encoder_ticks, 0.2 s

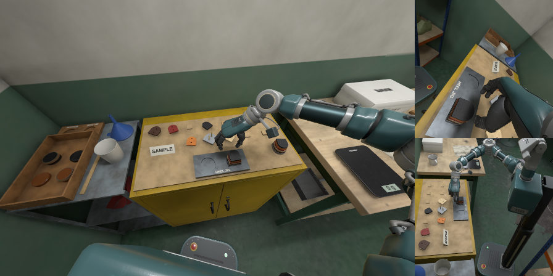R joints 95 39 -104 101 122 -55 -55, 468 -9 99, -1 -1 -100, -24 97 -1, 50, tips 14 16 124, 24 82 126, 6 80 126, -10 40 66, -22 39 59. Torso joints 738. Base. Head 12 51. Camera 128 12 553, 62 13 -78, 20 -98 0
3129,2495,868,3193,3435,1421,1417,50,14,16,124,24,82,126,6,80,126,-10,40,66,-22,39,59,738,0,0,2048,2181,2627

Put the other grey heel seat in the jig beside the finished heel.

3152,2430,837,3163,3373,1526,1608,71,15,3,124,24,91,126,6,91,126,-10,40,67,-21,39,60,740,0,0,2048,2181,2626
